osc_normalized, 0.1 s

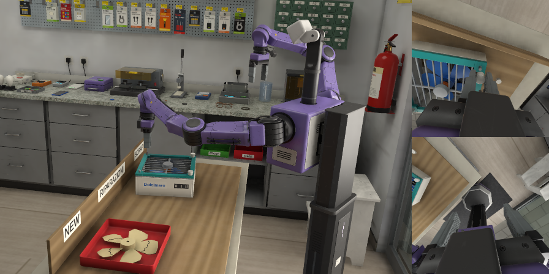R 407 -119 450, 0 0 -100, 0 -100 0, 94. L 653 366 159, 0 0 -100, 64 -77 0, 20. Base. Camera -708 1564 787, 62 -73 -31, -75 -66 5

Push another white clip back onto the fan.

[0.000, 0.000, 0.000, 0.000, 0.000, 0.000, -1.00, 0.000, -0.001, -0.042, 0.000, 0.000, 0.000, 0.99, 0.000, 0.000, 0.000]
